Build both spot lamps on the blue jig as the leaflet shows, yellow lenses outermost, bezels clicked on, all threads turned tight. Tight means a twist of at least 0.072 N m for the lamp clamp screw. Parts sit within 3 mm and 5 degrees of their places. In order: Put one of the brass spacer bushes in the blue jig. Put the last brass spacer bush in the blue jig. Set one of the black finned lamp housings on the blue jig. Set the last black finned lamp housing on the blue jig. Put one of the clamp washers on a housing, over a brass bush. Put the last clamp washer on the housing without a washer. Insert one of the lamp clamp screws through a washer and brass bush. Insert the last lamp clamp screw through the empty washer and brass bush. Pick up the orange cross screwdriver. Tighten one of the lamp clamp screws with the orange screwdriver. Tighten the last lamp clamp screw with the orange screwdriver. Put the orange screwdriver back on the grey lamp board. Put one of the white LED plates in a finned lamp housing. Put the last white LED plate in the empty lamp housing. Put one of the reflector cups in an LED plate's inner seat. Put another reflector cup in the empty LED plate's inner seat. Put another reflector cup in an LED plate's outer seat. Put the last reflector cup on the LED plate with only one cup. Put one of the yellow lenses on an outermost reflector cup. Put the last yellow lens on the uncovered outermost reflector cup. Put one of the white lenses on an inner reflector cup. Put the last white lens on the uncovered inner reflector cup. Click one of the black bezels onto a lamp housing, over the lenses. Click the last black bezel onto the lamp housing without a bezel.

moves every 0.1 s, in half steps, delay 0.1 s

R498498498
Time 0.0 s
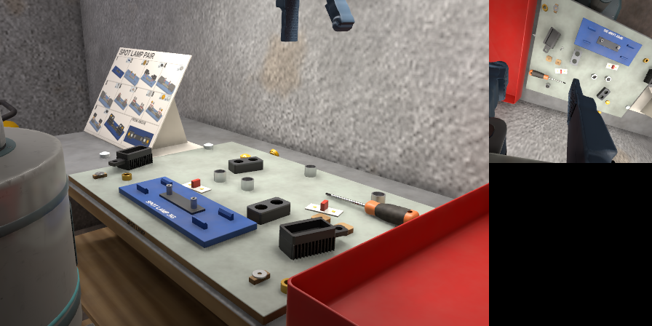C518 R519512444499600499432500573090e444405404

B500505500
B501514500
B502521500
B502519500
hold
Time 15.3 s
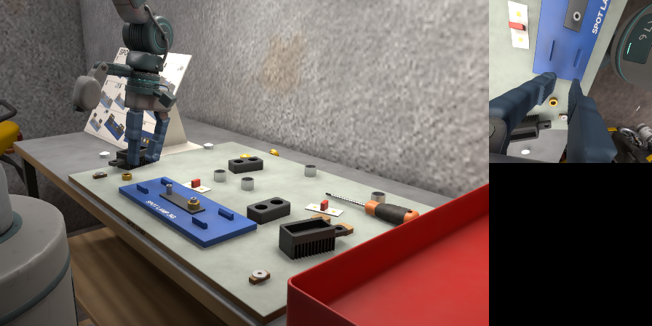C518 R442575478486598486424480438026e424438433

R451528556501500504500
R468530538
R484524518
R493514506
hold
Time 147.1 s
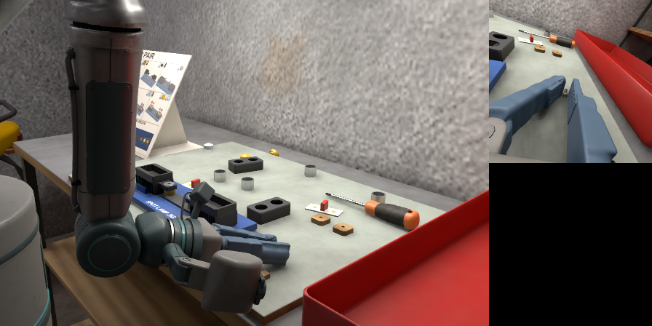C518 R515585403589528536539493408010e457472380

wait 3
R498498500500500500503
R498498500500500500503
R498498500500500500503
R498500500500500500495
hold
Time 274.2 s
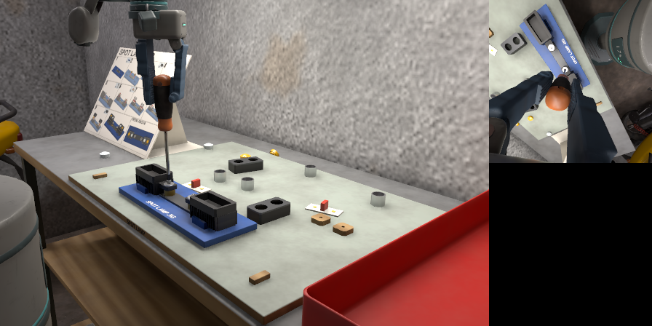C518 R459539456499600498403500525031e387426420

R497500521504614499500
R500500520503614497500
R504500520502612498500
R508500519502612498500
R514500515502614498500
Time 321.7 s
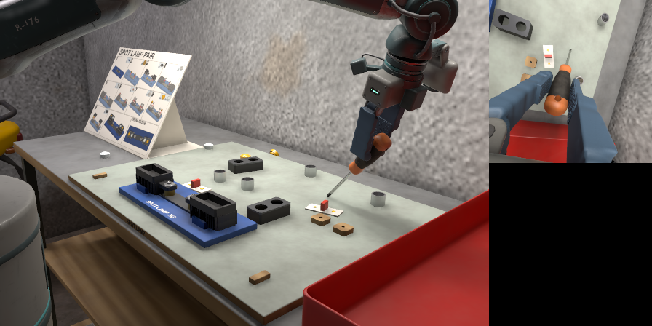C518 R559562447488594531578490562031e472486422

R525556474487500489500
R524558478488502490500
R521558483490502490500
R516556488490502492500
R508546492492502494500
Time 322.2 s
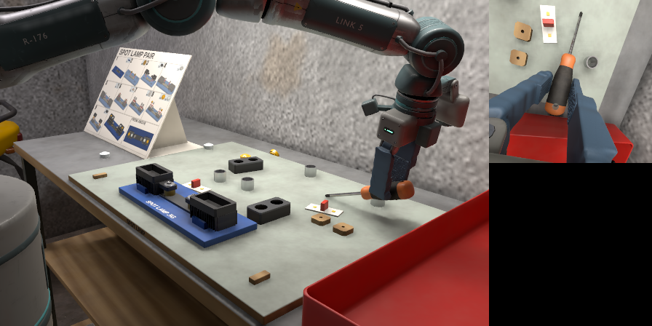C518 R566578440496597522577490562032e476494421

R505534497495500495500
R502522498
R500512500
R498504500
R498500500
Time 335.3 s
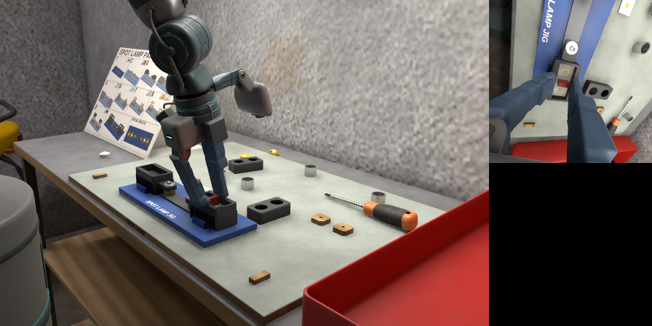C518 R489575433518597515574477563026e422434419

R498486502
R498486500
hold
hold
hold
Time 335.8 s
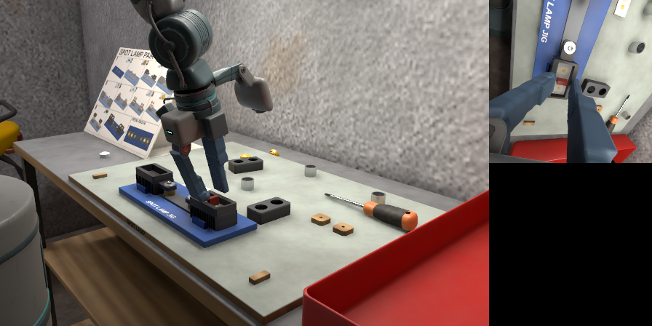C518 R489573433518597515574476563026e420434419

R497488503
R495480505500498500500
R491478516498482498500
R489482525494464499500
R487486532492448500500
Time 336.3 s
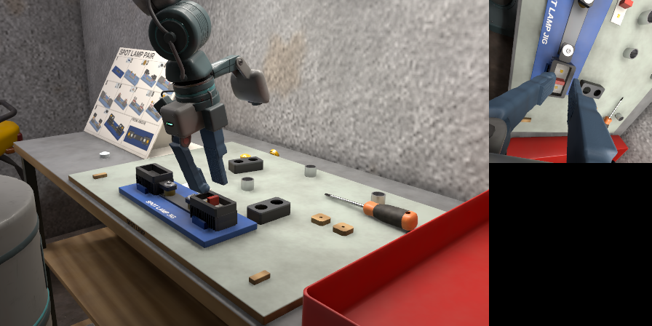C518 R488569436516597516564478573026e417432420

R485490534492436500500
R483492535492430500500
R485494532492430500500
R485498532492428500500
R485498532492428500500
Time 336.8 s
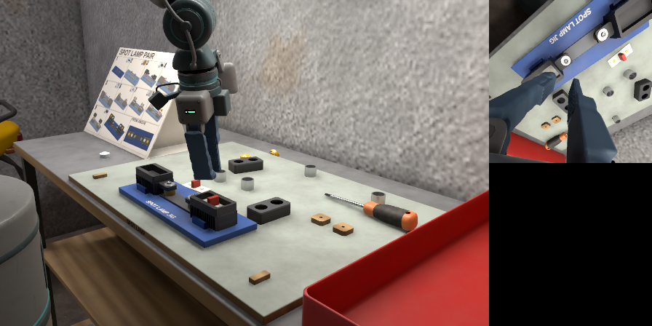C518 R485568444507599515513484598026e417433422

R486498530494430499500
R484500530494430501500
R486500530494428501500
R486500530494428501500
R484502530497430503500
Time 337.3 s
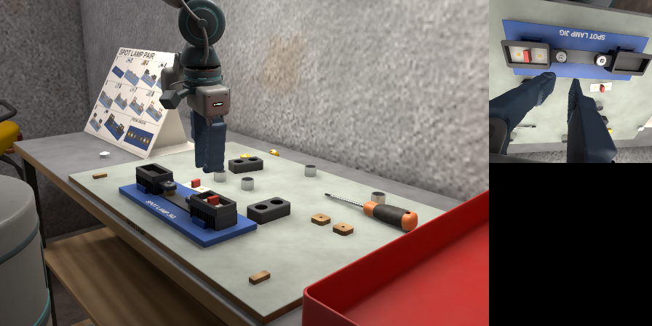C518 R481568453497600510442491581026e420435428

R486504530497430503500
R486504530497428503500
R486502530497428503500
R486504528497428505500
R486506530497428505500
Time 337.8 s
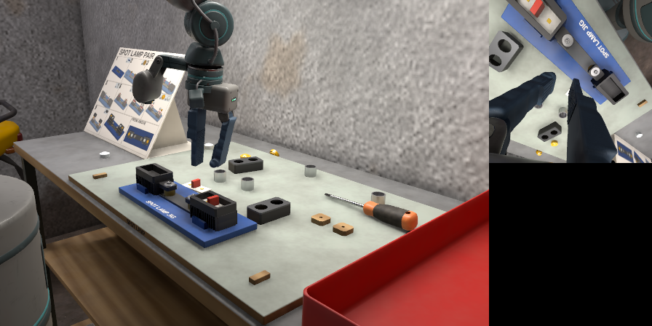C518 R478570461490599503406490532026e423437433

R486508530497430507500
R486508530497430507500
R486508530499430506500
R487510532500430508500
R487516534498430509500
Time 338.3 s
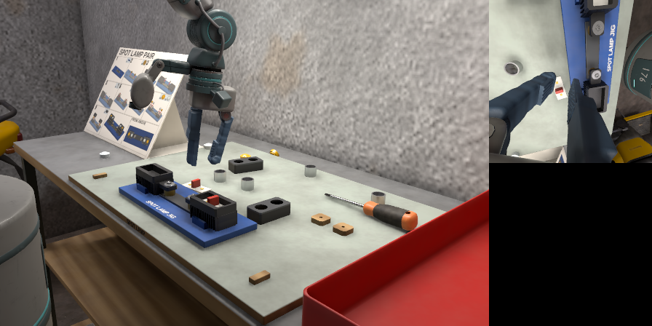C518 R475572469485599492407484466026e426440441

R487522534498436509500
R488524529499452506500
R489526523499468504500
R492522512500484502500
R497514505
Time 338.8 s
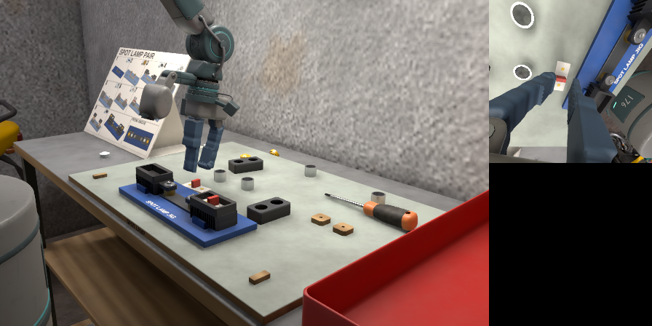C518 R473579477484597483434477428026e429445450

R498506498
hold
hold
hold
R498508500
R496516501500500498500
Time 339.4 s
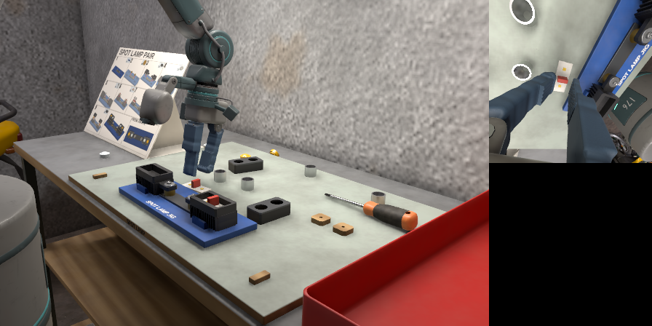C518 R473581477484597484434478428026e430446451

R496522501
R498520500
R498516498
R498508498500500500500
R498502498
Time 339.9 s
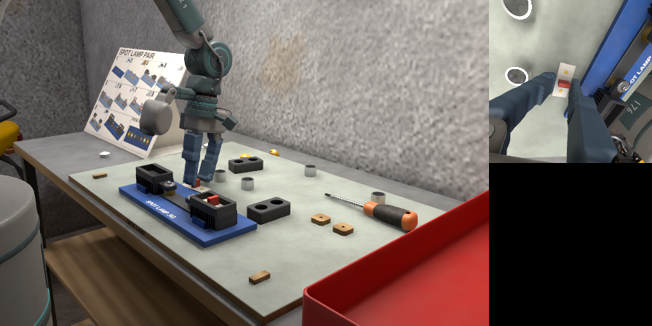C518 R472586477485597484434478428026e433449453

hold
R500498500500500500488
hold
hold
hold
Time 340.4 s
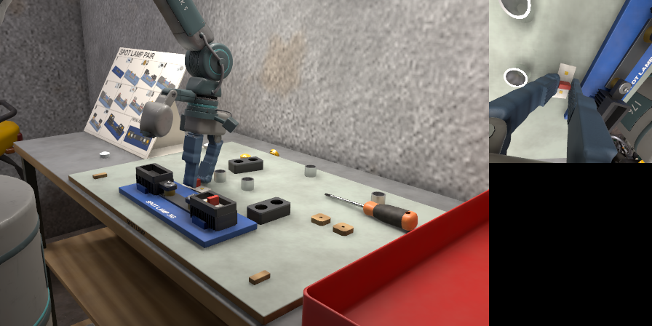C518 R472587477485597483434477428019e433449454

hold
R498498498500500500494
hold
hold
R498488500
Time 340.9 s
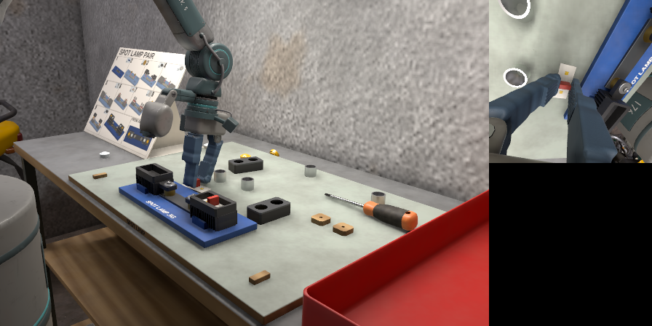C518 R472587477485597483434477428019e433449454

R498478500
R496462499
R488448494498502500500
R468436485493506504500
R447434475485510507500
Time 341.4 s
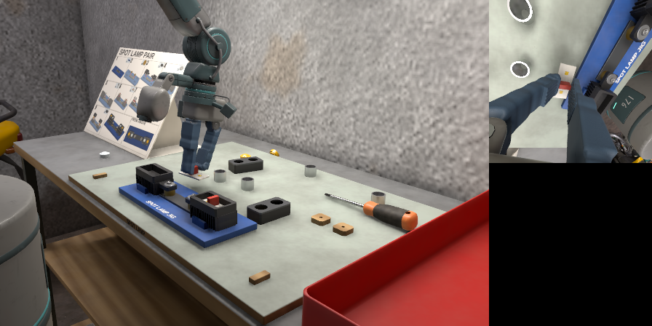C518 R471578476484597483433476430019e429445451

R434446470480514511500
R431464468476516512500
R440484472479512509500
R454500480485508505500
R475506487
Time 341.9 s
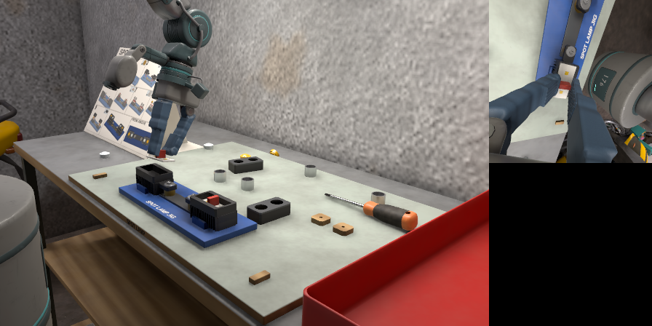C518 R455568469475591468428460443019e420440448

R490510494
hold
hold
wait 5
R500500498
hold
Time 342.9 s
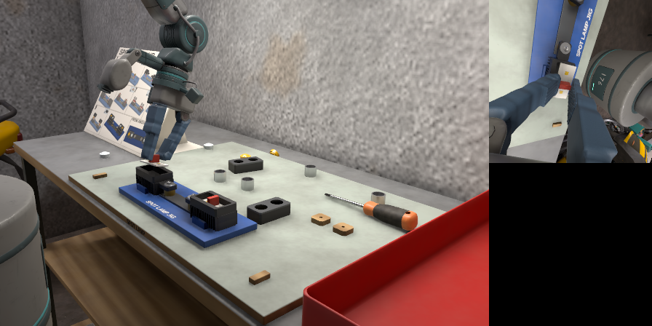C518 R453570468474591467428459445019e420440449

hold
hold
R498500498
R496504499
R496506499
R498508500502500500500
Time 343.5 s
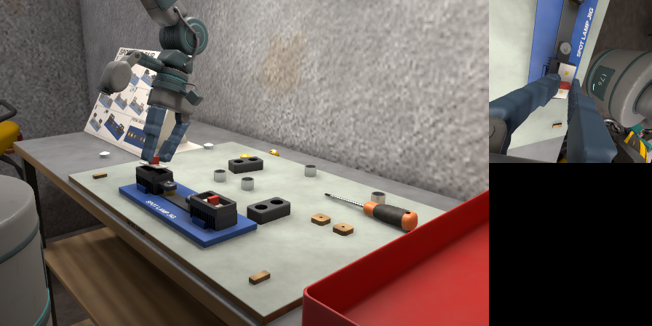C518 R453571468474591467428459445019e421440450

R498506500
R498502502
R499498504
R499498504
R498500502505500497500
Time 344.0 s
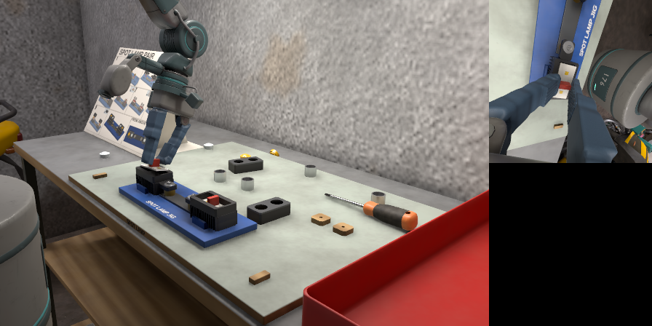C518 R453572469474591467428459444019e421441450

R498504500515500493500
R498506498522500489500
R498508498522500489500
R497508497520500489500
R497506497
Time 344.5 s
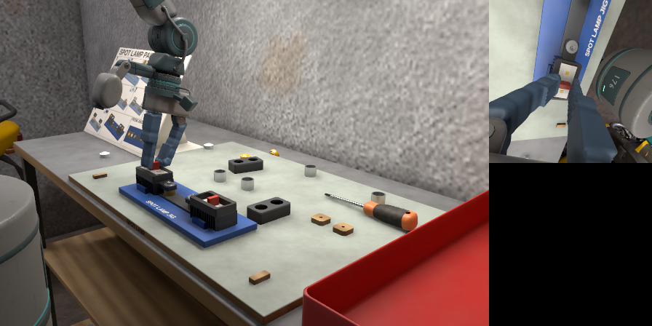C518 R452574469481596482425474439018e418437445

R497504497504500499500
R499504496
hold
R497498497
hold
R498498498500500500510
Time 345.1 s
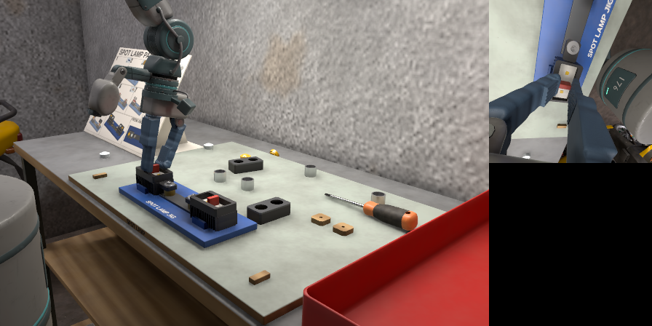C518 R452575468482597486425477438018e417437443

R498498498500500500508
hold
hold
R500504500498500500500
hold
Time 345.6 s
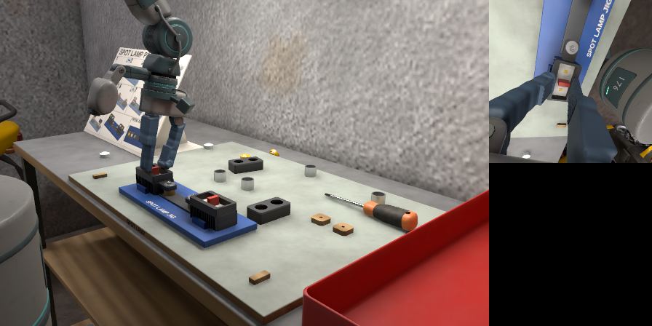C518 R452575468482597486425478438025e417436443

R498500498
R498494498
R498488498
R498486498
R498488498
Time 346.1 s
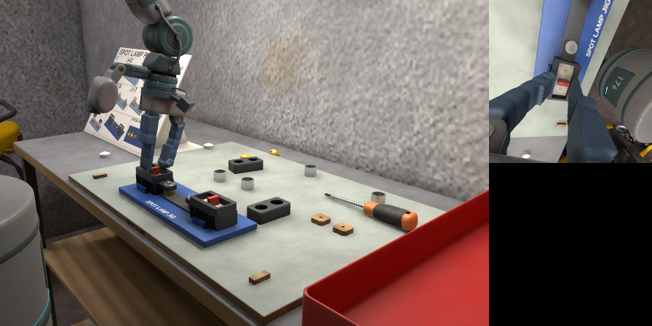C518 R452574468482597486425477438026e416436443

hold
hold
hold
R500490500
R505482503
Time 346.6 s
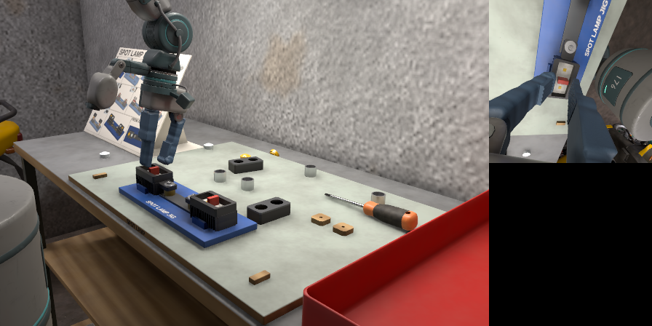C518 R452572468482597485425477438026e415435442

R519480512
R536482523502500498507
R555488535
R569496544502500498500
R577508550503500497500
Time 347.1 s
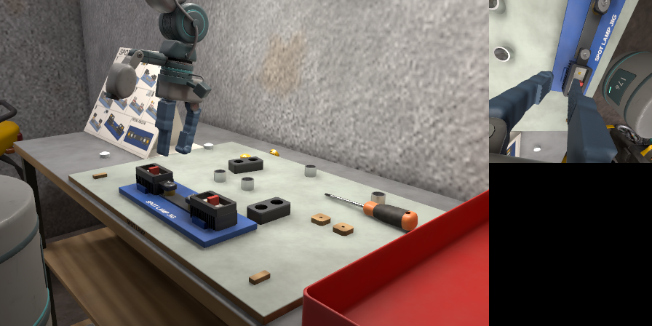C518 R462569474483598486424478438034e417437443

R577516550505500495500
R572524545
R563530541503500495500
R546534531
R526530517
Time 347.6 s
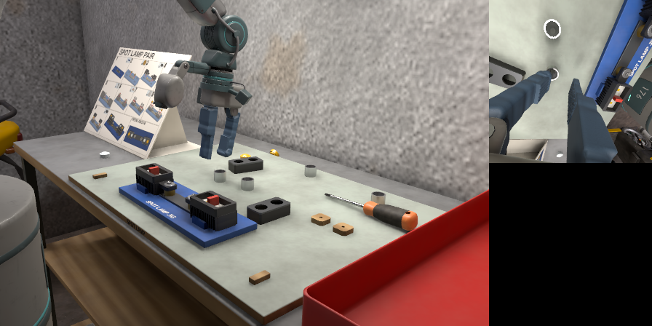C518 R483576487485598488424481438033e433449454

R510522508
R503512503
R498504500
hold
hold
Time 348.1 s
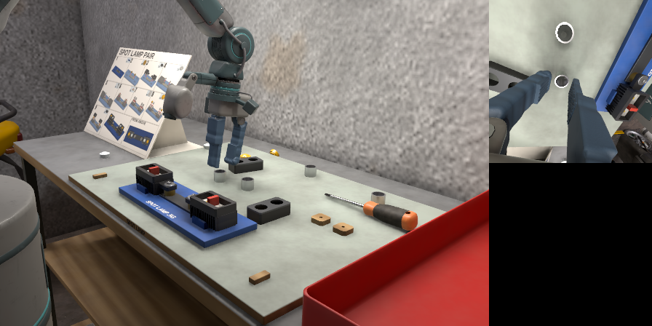C518 R484580488486598489424482438033e435452455

hold
R496506499
R496516499500498500500
R496522501
R498520500
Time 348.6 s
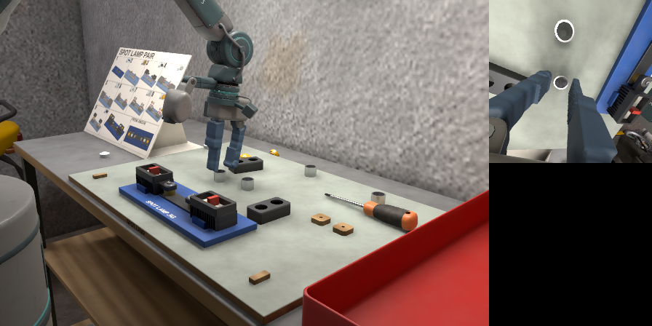C518 R484583488486598489424482437033e436452456

R498514498
R498508498
hold
R498500500
R500498500502500500488
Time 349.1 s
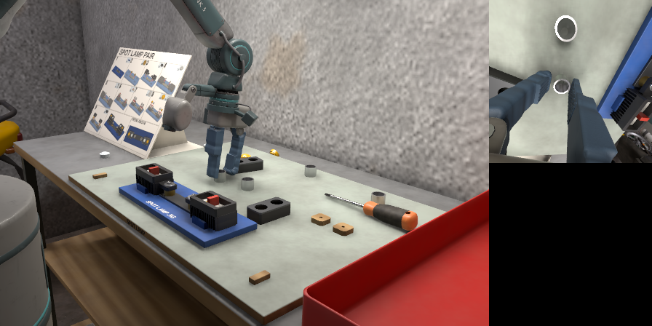C518 R484586489486598489424482437033e437454457

hold
R498498498
hold
hold
R498498498500500500494
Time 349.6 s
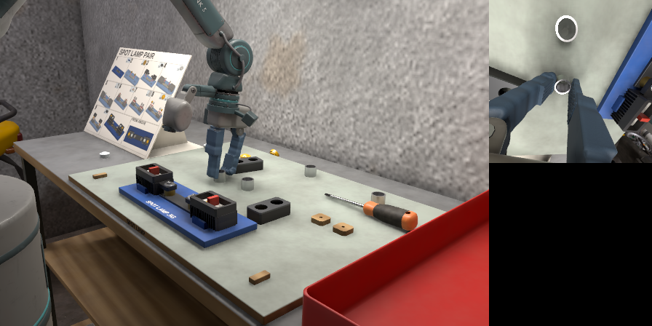C518 R484586489486598489424483437026e438454457

hold
hold
R498488498
R498478498
R490462492
